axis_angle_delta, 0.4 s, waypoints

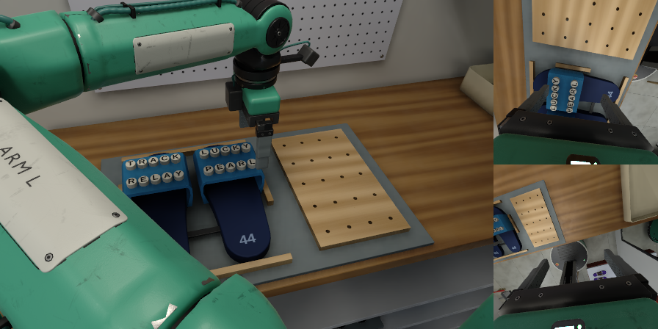R 489 -185 399, 0 0 -100, 0 -100 0, 110. L 568 205 144, -1 0 -100, -100 -9 1, 104. Camera 75 304 565, 71 -13 -69, -15 -99 3

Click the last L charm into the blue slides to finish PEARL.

right position: 0.0 0.0 0.0; rotation: 0.28 -0.95 0.12 0.1
left position: -2.1 -0.8 6.5; rotation: 0.46 0.83 0.31 0.1; gripper: 11.0
